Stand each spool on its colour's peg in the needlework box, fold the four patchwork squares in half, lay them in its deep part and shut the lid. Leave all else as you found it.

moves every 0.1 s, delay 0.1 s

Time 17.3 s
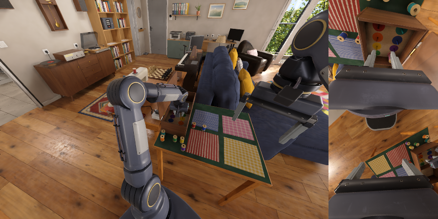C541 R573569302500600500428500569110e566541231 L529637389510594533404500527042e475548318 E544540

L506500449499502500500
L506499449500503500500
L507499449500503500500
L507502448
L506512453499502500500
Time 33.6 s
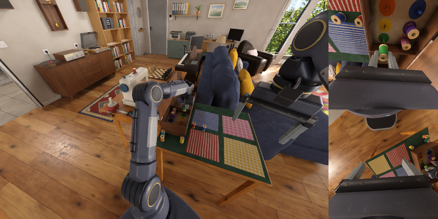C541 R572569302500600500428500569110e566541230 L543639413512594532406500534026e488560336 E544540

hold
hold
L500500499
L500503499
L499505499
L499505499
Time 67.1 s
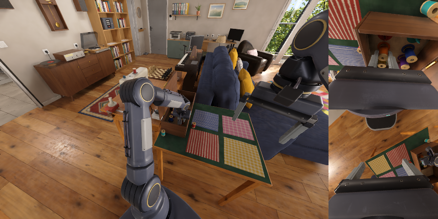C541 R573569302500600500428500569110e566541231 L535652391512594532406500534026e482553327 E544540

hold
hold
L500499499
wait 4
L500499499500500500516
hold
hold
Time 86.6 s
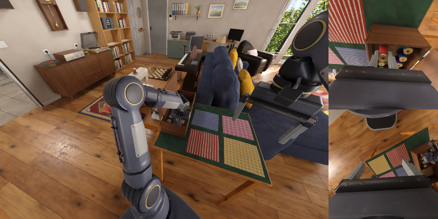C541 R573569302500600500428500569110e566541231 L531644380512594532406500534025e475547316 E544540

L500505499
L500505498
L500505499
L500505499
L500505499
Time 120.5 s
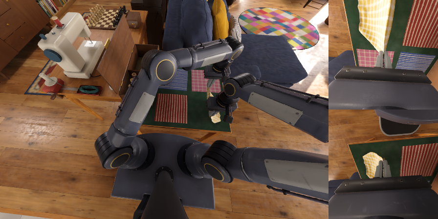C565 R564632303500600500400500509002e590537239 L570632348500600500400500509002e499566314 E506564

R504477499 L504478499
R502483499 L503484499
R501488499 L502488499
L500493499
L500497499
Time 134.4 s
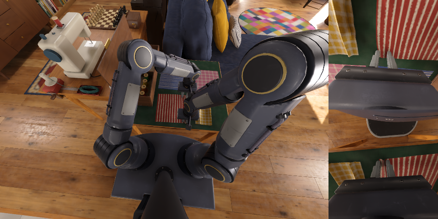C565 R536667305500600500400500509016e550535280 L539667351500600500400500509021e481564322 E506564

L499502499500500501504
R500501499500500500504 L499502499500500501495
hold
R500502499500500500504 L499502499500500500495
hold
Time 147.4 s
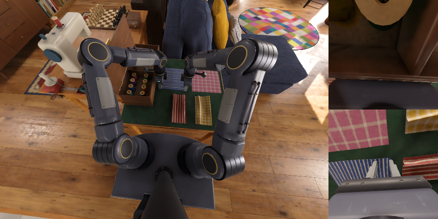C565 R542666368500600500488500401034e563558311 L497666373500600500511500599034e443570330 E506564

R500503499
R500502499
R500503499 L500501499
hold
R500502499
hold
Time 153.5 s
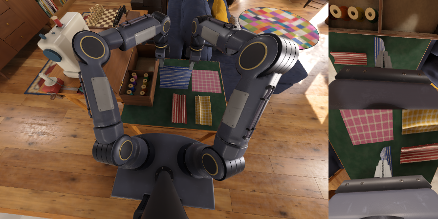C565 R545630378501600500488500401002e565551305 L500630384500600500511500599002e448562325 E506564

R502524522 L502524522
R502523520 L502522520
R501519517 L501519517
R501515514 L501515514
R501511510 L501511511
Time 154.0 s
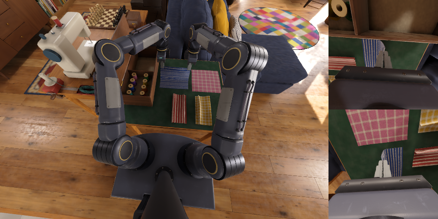C565 R546642390501600500488500401002e562563315 L501642395500600500511500599002e454573332 E506564

R501508507 L501508507
L500504503
R500501500
R500499499
hold
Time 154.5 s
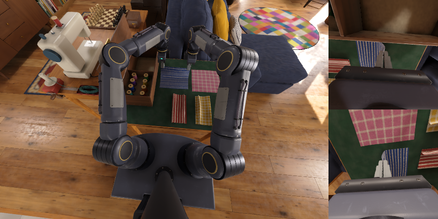C565 R546646393501600500488500401002e562567319 L501646399500600500511500599002e456577335 E506564

hold
R499500495 L500500495
R499502491 L499502490
R499503486500499501500 L498503485
R499504483 L498504481
R498506479 L498506477499500501500
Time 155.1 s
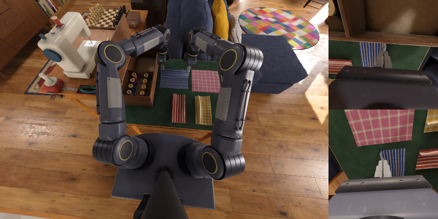C565 R546647390500600500489500401002e562565317 L501647395500600501511499599002e454575333 E506564

R498509478499499500500 L498508476
R498511479 L498510477499499500500
R499513480500499500500 L498513478e488496497
R499515482 L498515480500499500500e490499499
R499517484500499500500 L499518482500499500500
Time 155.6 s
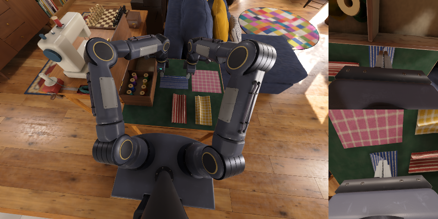C565 R545653379500600500491500400002e565559312 L500653383500600500510501599002e448570330 E506564

R499518486500499500500 L499518484500499500500
R499517489500499500500 L499517487500499500500
R499515490500499500500 L499515489
R499513492 L499513490
R500509494500499500500 L499509493500499500500
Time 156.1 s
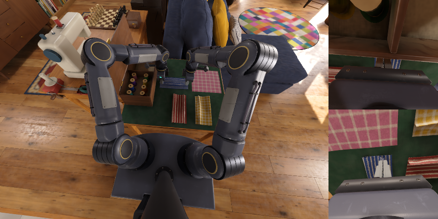C565 R544662374500600500492500400002e565559312 L499662377500600500508500600002e446570330 E506564

R500506496 L499506495
R500503497 L500503497
L500501498
hold
hold
R500499499500500500522 L500499499500500500522
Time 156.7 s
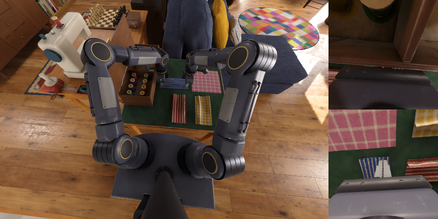C565 R544665372500600500493500400002e565559313 L499665375500600500508500600002e446570330 E506564

hold
hold
hold
hold
hold
hold
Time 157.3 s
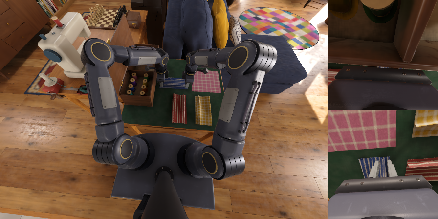C565 R544665372500600500493500400024e565559313 L499665375500600499508501600024e446570330 E506564

hold
R500491500500500500510 L500492499500500500510
R501483499 L501483499
R505473499501500500500 L506473499501500500500
R512470497 L512469498
R526475496 L526475496
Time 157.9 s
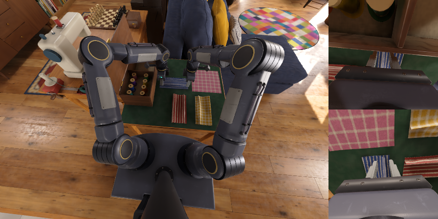C565 R547655372500600500493500400034e567555308 L502655375500600500508500600034e447566328 E506564

R538486493 L538486494
R546495492 L546496492500500500500
R547499492e519497490 L546499492
R548501492 L547501492
R547501493 L547501493
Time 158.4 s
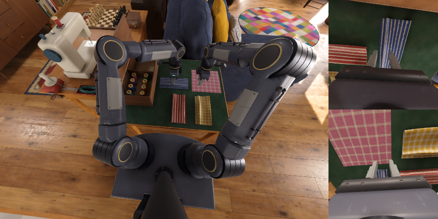C565 R566652369500600500493500400034e576552303 L521652372500600500507500600034e458567329 E506564

R547501493 L547501493
R547501492 L547501492e537517502
R547501492 L547501492
R545502493 L545503493
R540509494 L540510494
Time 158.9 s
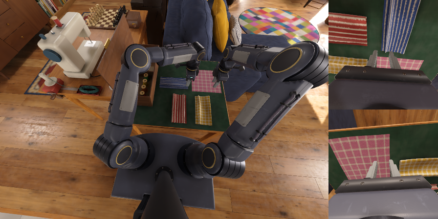C565 R590653366500600500493500400034e586553299 L545653369499600500507500600034e478575330 E506564

R533517494 L533518494
R520523496 L520523497
R511524498 L510524498
R504520499 L503520499
R501514499 L501514499
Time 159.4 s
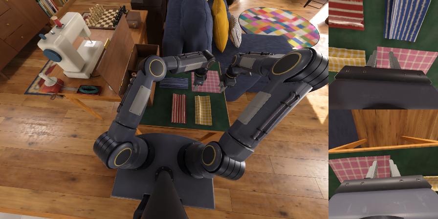C565 R603663364500600500493500400034e592558300 L558663367499600500507500600034e491584329 E506564

R499507499 L500507499
hold
hold
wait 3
R499498499 L498499499
hold
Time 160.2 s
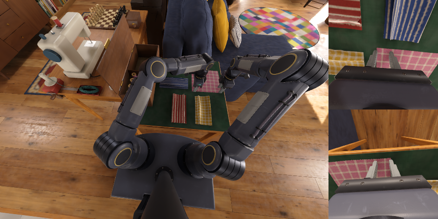C565 R603666364500600500493500400034e593560302 L558666367500600500507500600034e492586330 E506564

L498499500
hold
R499499500
hold
R499500499 L499500499
R499501499 L499501499
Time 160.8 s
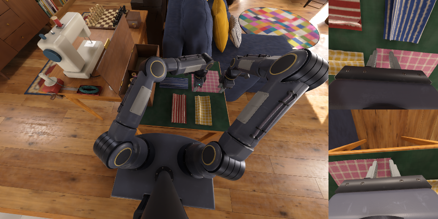C565 R603666364500600500493500400034e593559302 L558666367500600500507500600034e492586330 E506564

R499502499
L499501499
R499501499
R499502499 L499500499
R499502499 L499501499
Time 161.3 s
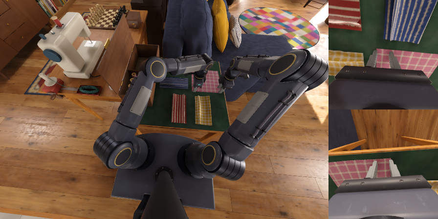C565 R603667364500600500493500400034e593560302 L558666367500600500507500600034e492586330 E506564

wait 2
R499502499500500500493 L499501499500500500493
hold
L499502499
R499502499500500500504 L499502499500500500504
R499502499500500500493
L499501500500500500493
hold
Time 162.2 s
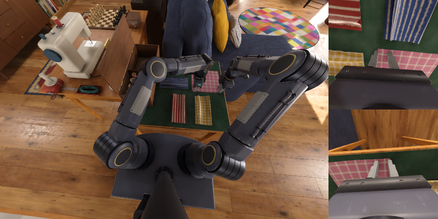C565 R603667364500600500493500400027e593560303 L558667367500600500507500600027e492586330 E506564

hold
R499501499500500500493 L499501500500500500504
L499502499500500500504
R499502499500500500495 L499502499500500500504
L499501499
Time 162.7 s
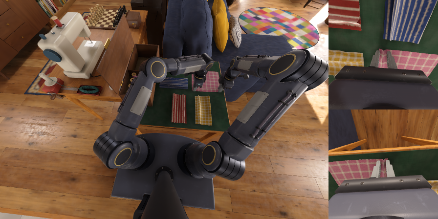C565 R603667364500600500493500400014e593560302 L558666367500600500507500600021e492586330 E506564

R499502499500500500497 L499501499500500500504
L499501499500500500504
R499501499500500500497 L499502499500500500504
hold
hold
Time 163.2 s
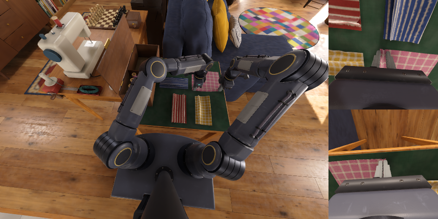C565 R603667364500600500493500400001e593560302 L558666367500600500507500600015e492586330 E506564

R499502499 L499501499
hold
R499502499500500500504 L499502499500500500504
L499502499500500500504
L499501499500500500504
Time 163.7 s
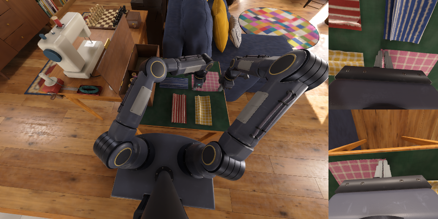C565 R603667364500600500493500400001e593560302 L558666367500600500507500600004e492586330 E506564

R499501499 L499502499500500500504
L499502499500500500504
R499502499
L499501499
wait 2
R499496499 L498495499
R499489499501500500500 L498489499501500500500
R498479500503500499500 L499479500502500500500
R498472500503500499500 L499473499503500500500
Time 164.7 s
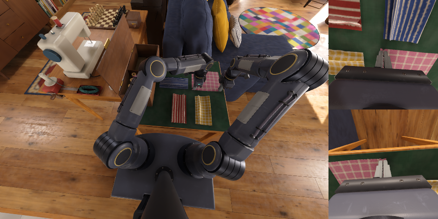C565 R603665364500600501493501400002e593559301 L558665367500600501507499600002e491585329 E506564

R498467500503500500500 L498467500504500500500
R499465500504500500500 L498465499504500500500
R498463499504500500500 L498462499504500499500
R498463498504500499500 L498463498504500499500
R498463498504500499500 L498463498504500500500
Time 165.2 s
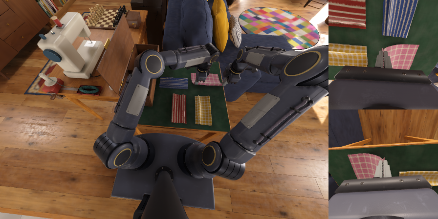C565 R603649364500600507493507401002e592551292 L557649367500600507507493599002e489575326 E506564

R498463498505500499500 L498463498505500500500
R498464496505500500500 L498464497505500499500
R497464496505499500500 L497464496505500499500
R497463496505499500500 L497464496505500500500
R497466497505500499500 L498466497505500500500
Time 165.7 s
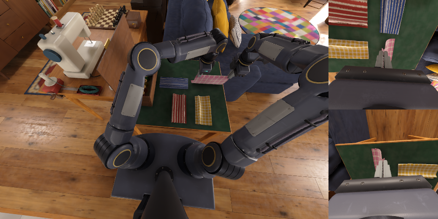C565 R602628363501599517493517402002e590542279 L557628366502599516507484598002e486563320 E506564

R498474500505500499500 L498474499505500500500
R499488503505500500500 L498488504505500499500
R500506511504500500500 L500507511504500499500e499505505
R501521517503500500500 L501521517504500500500e502512510
R501528522503500499500 L501528522504500500500
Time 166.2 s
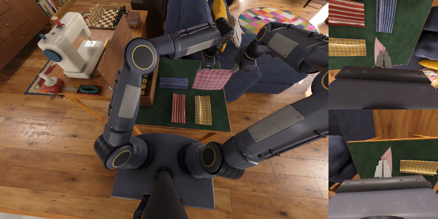C565 R601621365502597524493524403002e589541277 L556621368502597524507476597002e485561318 E506564

R502527523504500499500 L501527524504500499500
R501525524504500499500 L501526524504500499500
R501525524504500500500 L501525524504500500500
R501524523504500500500 L501524523503500500500
R501522521504500500500 L501522521503500499500
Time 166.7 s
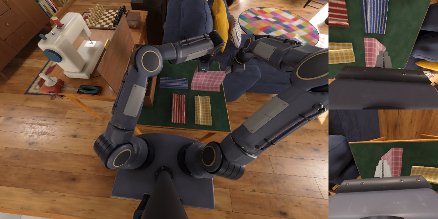C565 R602636377502596529494529405002e591548288 L558635380502595530507470595002e489570323 E506564

R500518518503500499500 L501519518503500499500
R500514514503500499500 L500515514503500500500
R500511511 L500511511502500500500
R500507507 L499507507
R499503504501500500500 L499504503501500499500
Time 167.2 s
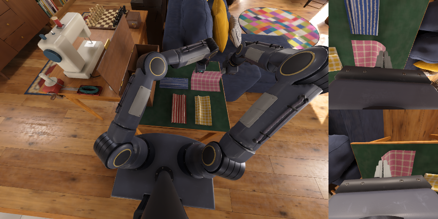C565 R603645386503594534494534406002e592554296 L558645389502594533507466594002e492578326 E506564

hold
hold
hold
R499500495499500500500 L499500496499500500500
R499502491497501500500 L499501491498500500500
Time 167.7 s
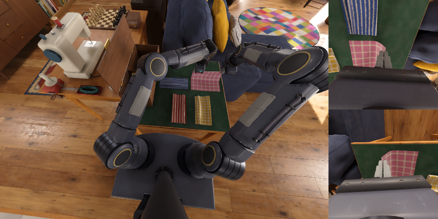C565 R603646387503594534494534406002e592555297 L558646390503594534506466594002e492578326 E506564

R499503486496501500500 L498503486496500501500
R498505482494500500500 L497506482494500501500
R497507479493500500500 L497508479492500501500
R497509477492500501500 L497509478492500501500
R497510477492500501500 L497511478492500500500
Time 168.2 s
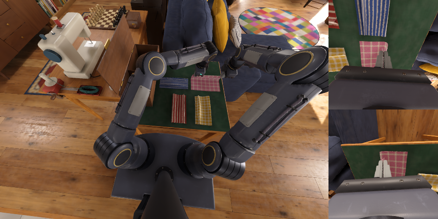C565 R603650379503597525493525403002e592554296 L558649382502597525507475597002e491577326 E506564

R498512478492500501500 L497513478492500500500
R497513480492500500500 L497514480492500500500
R498515481492500500500 L498515481492500501500
R498515483492500500500 L498516483492500501500
R498515485492500501500 L498515485493500501500
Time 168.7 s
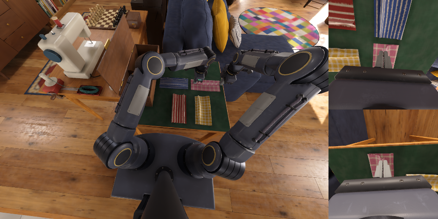C565 R602657369501599511493511401002e592554297 L557657372501599511507489599002e490579328 E506564

R498514491493500501500 L498513492493500500500
R499512497494500500500 L499512497494500500500
R500509500495500500500 L499509501495500500500
R499505502 L499506501
R499502501499500500500 L499502501499500500500
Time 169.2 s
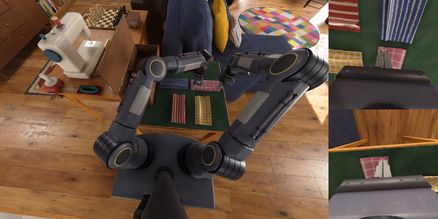C565 R602663366500600500493500400002e592559301 L557663369500600501507499600002e491584329 E506564

R499500500
hold
hold
hold
R499499500500500500524 L499499499500500500524
hold
